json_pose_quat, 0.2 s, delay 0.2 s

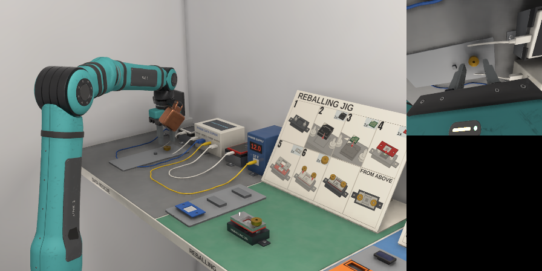R 741 108 47, 0 0 -100, 94 -35 0, 39. Camera -670 -911 632, 81 50 -31, 51 -86 -4
{"arm": {"position": [0.741, 0.108, 0.047], "rotation": [0.002, 0.823, 0.569, 0.001], "gripper": 0.039}}

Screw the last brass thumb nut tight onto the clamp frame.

{"arm": {"position": [0.740, 0.108, 0.033]}}
